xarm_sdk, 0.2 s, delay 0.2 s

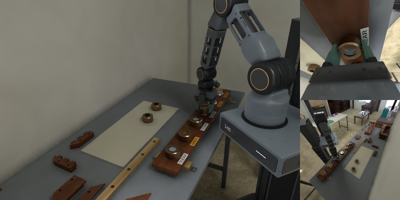R 93 -341 871, 0 0 -100, -55 83 0, 57. Base. Camera 705 584 1474, -29 -85 -45, -93 36 -6
arm.set_servo_cartesian([93.1, -341.2, 870.6, -179.9, 0.1, -146.3])
arm.set_gripper_position(513)
base.move(0.0, 0.0, 0.0)

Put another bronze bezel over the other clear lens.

arm.set_servo_cartesian([93.2, -341.4, 868.4, -180.4, -0.1, -201.2])
arm.set_gripper_position(465)
base.move(-0.1, 0.0, 0.0)
